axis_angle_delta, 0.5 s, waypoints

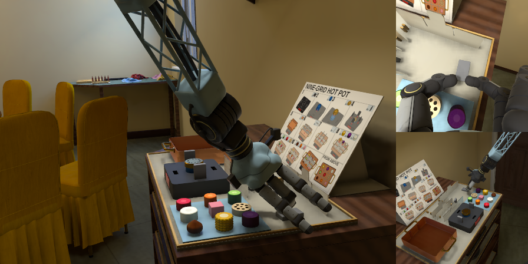R 778 -312 50, 59 0 -81, 4 -100 2, 15, tips 0 -22 157, 30 123 159, 0 16 159, -30 122 160. Camera 254 -1009 424, 40 89 -23, 90 -42 -4

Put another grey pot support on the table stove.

position: 3.7 -0.6 -1.4; rotation: 0.02 0.98 -0.21 33.1; gripper: 4.0; thumb: 0.0 -1.1 0.1; index: 0.0 0.3 -0.3; middle: 0.0 1.4 0.1; ring: 0.0 0.3 -0.3
